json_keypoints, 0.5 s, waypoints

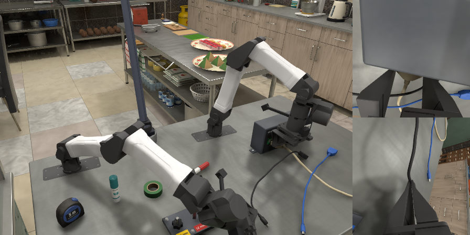R 515 167 39, 12 84 -52, 32 46 83, 3. L 293 443 64, -4 -3 -100, -12 99 -3, 52. Camera 942 -262 679, -79 34 -50, 39 92 0
{"right": {"points": [500.2, 66.0, 101.9, 511.2, 162.0, 29.7, 518.5, 172.7, 48.8]}, "left": {"points": [297.6, 446.9, 184.3, 289.1, 479.3, 63.5, 297.7, 407.3, 65.4]}}

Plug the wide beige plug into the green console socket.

{"right": {"points": [500.3, 66.1, 102.0, 511.6, 162.8, 31.2, 518.0, 172.1, 47.7]}, "left": {"points": [292.2, 454.2, 184.9, 287.1, 481.0, 64.0, 296.6, 419.3, 66.0]}}
